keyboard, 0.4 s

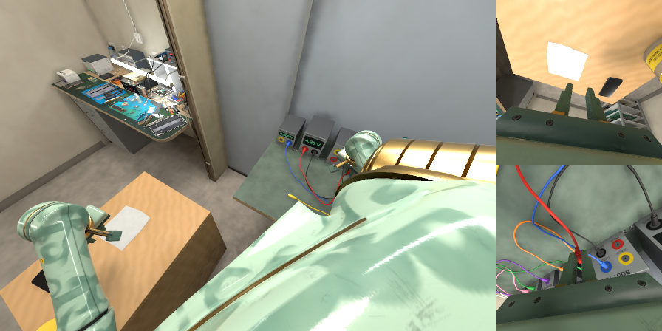R 409 538 395, 34 91 22, -53 -1 85, 10. L -458 517 147, -38 91 16, -36 1 -93, 26. Base. Head -40 52. Camera 661, 0 78 62, 100 0 0

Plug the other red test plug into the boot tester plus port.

R> a28 f10 w57 q17 x10
